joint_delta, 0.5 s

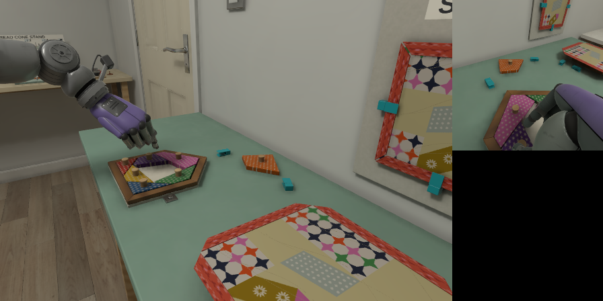R joints -27 84 18 -32 -54 99, 635 231 63, 31 38 -87, 66 -74 -9, 9, tips 15 28 122, 15 70 123, 7 35 81, -8 30 72, -18 31 63. Torso joints 596. Base. Camera 619 -396 299, 29 87 -40, 95 -32 0

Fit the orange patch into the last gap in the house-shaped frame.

R602524541703592143501t500499500i500498500m500502506r499501505l500501507 B500500500
